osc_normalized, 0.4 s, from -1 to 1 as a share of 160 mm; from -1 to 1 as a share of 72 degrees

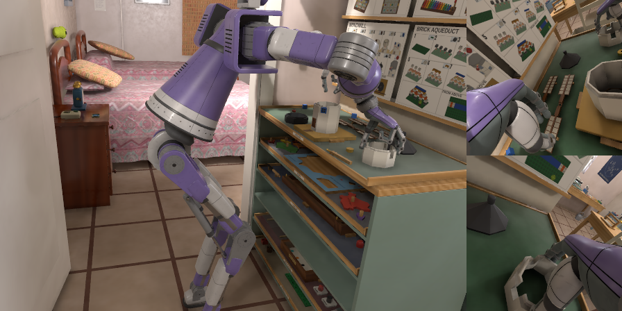R 463 -312 865, 0 -1 -100, 84 -55 1, 92, tips 15 -6 124, 24 101 125, 6 101 126, -10 40 62. L 531 130 965, 0 0 -100, -71 71 -1, 26, tips 15 -26 124, 24 -67 125, 6 -67 125, -10 -40 66. Base. Camera -337 -1264 1235, 29 89 -35, 96 -29 5

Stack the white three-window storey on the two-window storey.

[0.039, 0.207, 0.286, -0.002, -0.038, 0.261, -0.60, 0.000, 0.000, 0.000, 0.000, 0.000, 0.000, 0.000, 0.000, 0.000, 0.000, 0.006, -0.019, 0.000, 0.000, 0.000, 0.000, 0.000, 0.000, 0.46, 0.000, 0.000, 0.000, 0.000, 0.000, 0.000, 0.000, 0.000, 0.000, 0.000, 0.000, 0.000, 0.000, 0.000, 0.000]
